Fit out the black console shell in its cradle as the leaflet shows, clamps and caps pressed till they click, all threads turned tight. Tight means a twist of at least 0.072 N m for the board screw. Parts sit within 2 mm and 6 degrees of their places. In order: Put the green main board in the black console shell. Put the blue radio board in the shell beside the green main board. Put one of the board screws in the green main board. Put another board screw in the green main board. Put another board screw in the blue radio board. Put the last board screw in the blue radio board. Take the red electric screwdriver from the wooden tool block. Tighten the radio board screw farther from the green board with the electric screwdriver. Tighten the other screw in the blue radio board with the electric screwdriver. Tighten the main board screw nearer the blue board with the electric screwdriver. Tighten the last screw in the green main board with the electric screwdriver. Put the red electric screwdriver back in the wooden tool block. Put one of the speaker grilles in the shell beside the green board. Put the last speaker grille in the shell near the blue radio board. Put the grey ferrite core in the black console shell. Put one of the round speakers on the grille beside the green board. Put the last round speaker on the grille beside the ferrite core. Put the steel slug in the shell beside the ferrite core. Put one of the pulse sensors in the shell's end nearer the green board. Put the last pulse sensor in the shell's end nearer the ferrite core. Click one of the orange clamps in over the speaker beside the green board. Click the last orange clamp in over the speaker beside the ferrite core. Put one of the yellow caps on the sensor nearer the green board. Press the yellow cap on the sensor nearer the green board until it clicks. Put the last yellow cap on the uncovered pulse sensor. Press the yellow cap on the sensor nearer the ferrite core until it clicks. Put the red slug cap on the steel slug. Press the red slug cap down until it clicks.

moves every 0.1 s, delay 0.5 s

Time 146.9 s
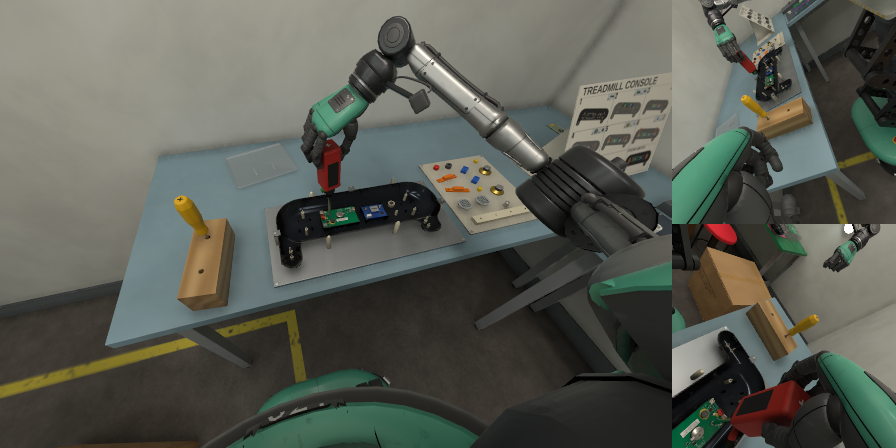C551 R503581360488598517413498451036t519523624i522573626m504575626r487564621l472568609e584558312 L373576279500600500413500451015t517475607i517432608m506457574r490459566l479461559e383517195 E485547

Rt512542481m499485496r500500499
hold
hold
Ri498475493r501497500
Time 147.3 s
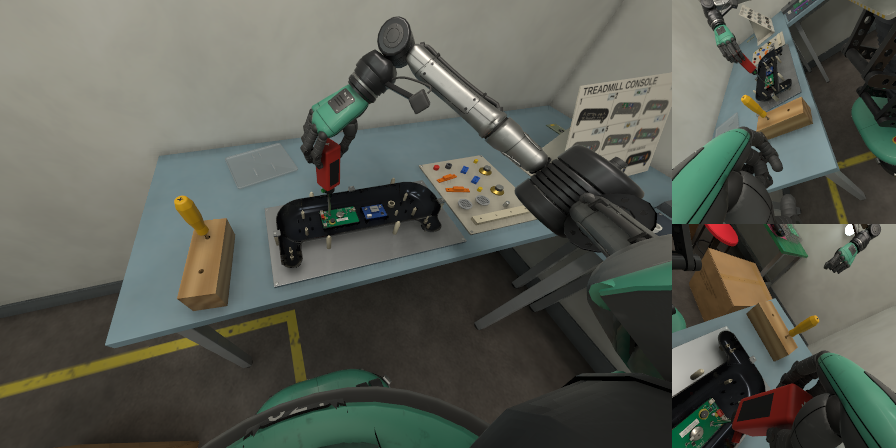C551 R503581360488598517413498450036t514522624i522572625m505575626r487564621l472568609e584558312 L373576279500600500413500451015t517475607i517432608m506457574r490459566l479461559e383517195 E485547

R500505501
R500501501t513541482r501496499
R501498501t514542481r500499499
R501497501
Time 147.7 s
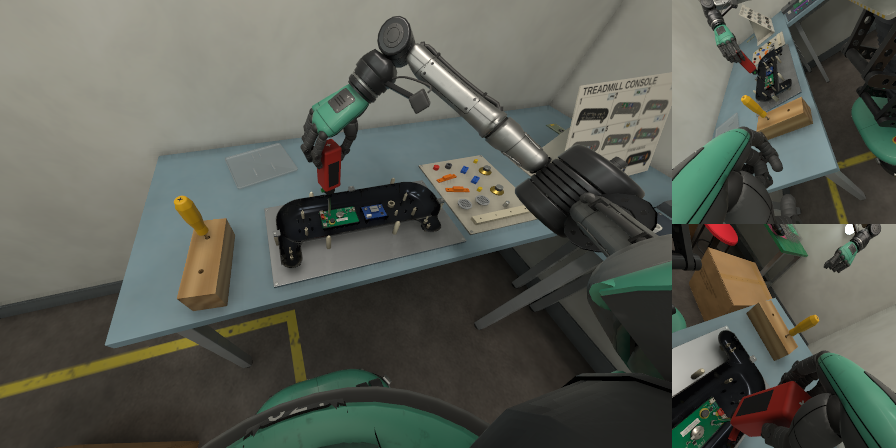C551 R503581360488598517413498450036t520523624i522573625m503574626r487563620l472568609e584558312 L373576279500600500413500451015t517475607i517432608m506457574r490459566l479461559e383517195 E485547

Rr500498499
Rr501496499
hold
R500498500500502500500
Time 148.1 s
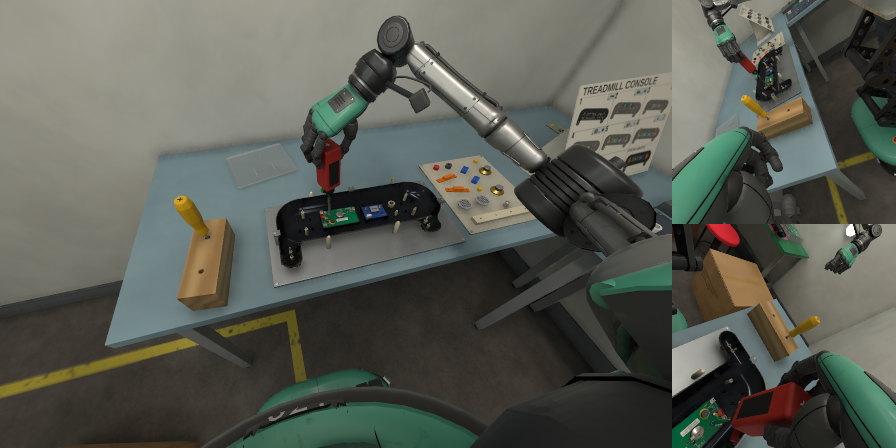C551 R503581360488598516414498449036t517523624i522573626m504575626r487563621l472568609e584558312 L373576279500600500413500451015t517475607i517432608m506457574r490459566l479461559e383517195 E485547

R500498500500498500500r500498499
R501498500500493500500
R501498500500491500500
R500498500500492500500t511541481i498474491
R500497499500496500500r500501500
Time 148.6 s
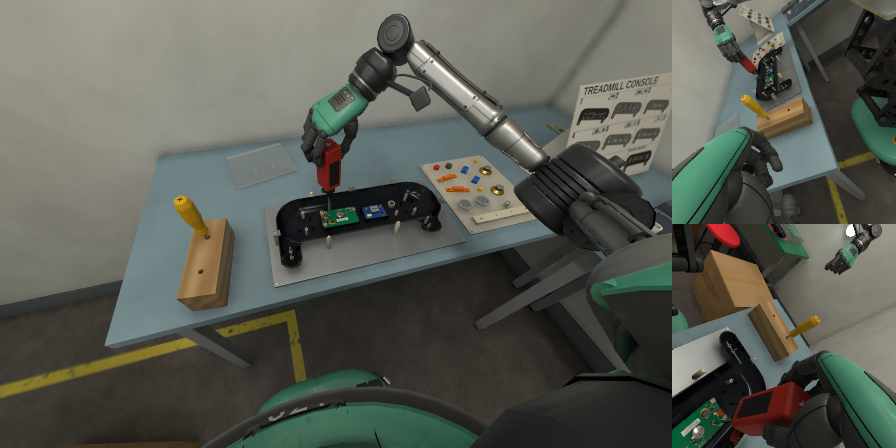C552 R503581360488598516414498449036t518523624i522573626m504575626r487563621l472568609e583557312 L373576278500600500413500451015t517475607i517432608m506457574r490459566l479461559e383517195 E485547

R500495499
R500493499
R500490499
R500487499
